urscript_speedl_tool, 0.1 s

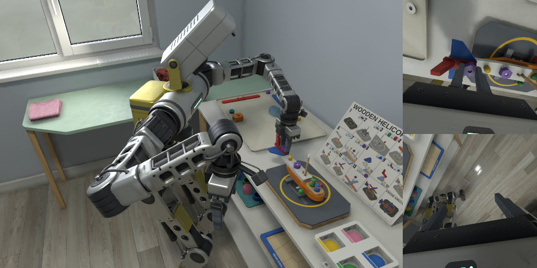R 34 578 524, 0 100 0, -34 0 -94, 110. L 318 790 1035, 0 100 0, 33 0 -94, 25. Base. Camera 917, -2 57 82, 100 4 0

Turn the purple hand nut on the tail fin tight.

speedl(in_tool([0.000, 0.000, 0.000, 0.00, 0.00, 0.00]), a=5) # right
rq_move(0) # right
speedl(in_tool([0.000, 0.000, 0.000, 0.00, 0.00, 2.00]), a=5) # left
rq_move(210) # left
set_base([0.000, 0.000, 0.00])
